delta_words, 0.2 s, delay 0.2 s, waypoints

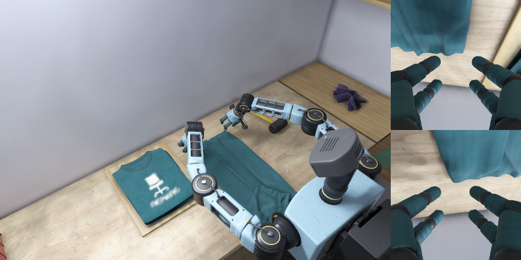R 121 1092 1136, -34 89 31, -82 -12 -55, 35, tips 18 -26 131, 19 25 131, -19 26 131, -19 -25 131. L -80 1091 992, -14 90 41, -82 12 -56, 39, tips 19 28 131, 19 -27 131, -19 -27 131, -19 27 131. Base. Camera 2049, -3 71 71, 100 5 0

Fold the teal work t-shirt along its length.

R left 5 down 25 away 10 ccw 1 close 1t500502499i500500500m500499500r500501500 L left 5 down 25 away 10 cw 1 close 10t500497500i500504499m500504499r500496499 B500500500
